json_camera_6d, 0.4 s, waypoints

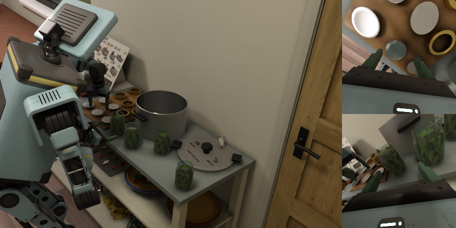R -306 79 1856, 59 -13 79, 68 61 -41, 98. L -390 -44 2076, -7 86 50, 95 21 -23, 86. Base. Camera 1082, 7 -87 -49
{"right": {"position": [-0.306, 0.079, 1.856], "rotation": [0.435, -0.778, -0.452, 0.677, 0.614, -0.405], "gripper": 0.098}, "left": {"position": [-0.390, -0.044, 2.076], "rotation": [0.301, -0.461, 0.835, 0.951, 0.206, -0.229], "gripper": 0.086}, "base": [0.000, 0.000, 0.000]}

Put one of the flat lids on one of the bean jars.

{"right": {"position": [-0.300, 0.078, 1.890], "rotation": [0.203, -0.918, -0.341, 0.819, 0.350, -0.455], "gripper": 0.098}, "left": {"position": [-0.390, -0.044, 2.076], "rotation": [0.301, -0.461, 0.835, 0.951, 0.205, -0.229], "gripper": 0.086}, "base": [0.000, 0.000, 0.000]}
